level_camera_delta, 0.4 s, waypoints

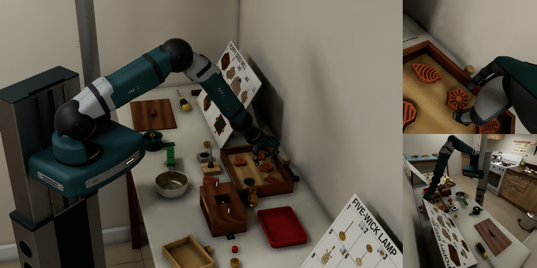R 217 1190 1808, -4 99 11, 95 0 32, 30, tips 14 16 124, 15 77 125, 6 45 63. Base. Camera 1245, 0 51 86, 100 1 0

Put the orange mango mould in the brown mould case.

R395477474481463486498t501501500i500500500m500499510 B500500500
